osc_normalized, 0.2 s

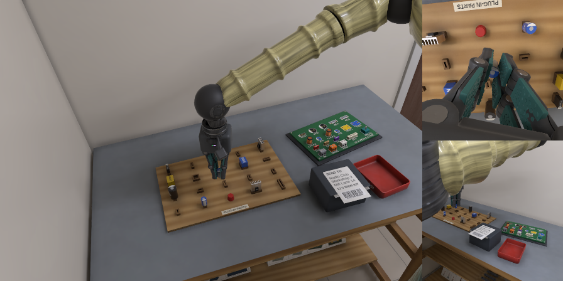R 708 -34 105, 1 0 -100, 68 73 1, 11. Base. Camera 170 311 766, 65 -40 -65, -59 -80 -9

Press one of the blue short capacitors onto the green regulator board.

[-0.039, -0.367, -0.003, 0.004, 0.008, -0.240, 1.00, 0.000, 0.000, 0.000]
